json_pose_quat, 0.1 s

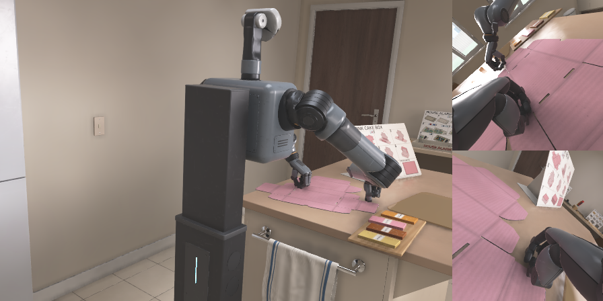R 654 -208 -4, 1 1 -100, 98 17 1, 0, tips 13 47 103, 24 47 106, 6 44 67, -13 42 59. L 582 85 -2, 0 0 -100, -6 100 0, 0, tips 14 -48 104, 24 -44 105, 6 -43 74, -13 -40 66. Base. Camera -1009 -811 557, 74 63 -22, 65 -75 5
{"right": {"position": [0.654, -0.208, -0.004], "rotation": [0.001, -0.642, -0.766, -0.007], "gripper": 0.000, "thumb": [0.013, 0.047, 0.103], "index": [0.024, 0.047, 0.106], "middle": [0.006, 0.044, 0.067], "ring": [-0.013, 0.042, 0.059]}, "left": {"position": [0.582, 0.085, -0.002], "rotation": [0.001, 0.029, -1.000, 0.000], "gripper": 0.000, "thumb": [0.014, -0.048, 0.104], "index": [0.024, -0.044, 0.105], "middle": [0.006, -0.043, 0.074], "ring": [-0.013, -0.040, 0.066]}, "base": [0.000, 0.000, 0.000]}

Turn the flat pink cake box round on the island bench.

{"right": {"position": [0.655, -0.209, -0.006], "rotation": [0.002, -0.642, -0.766, -0.007], "thumb": [0.014, 0.039, 0.107], "index": [0.025, 0.054, 0.110], "middle": [0.006, 0.044, 0.072], "ring": [-0.013, 0.041, 0.064]}, "left": {"position": [0.581, 0.085, -0.007], "rotation": [0.003, 0.029, -1.000, -0.002], "thumb": [0.017, -0.041, 0.107], "index": [0.024, -0.051, 0.109]}}
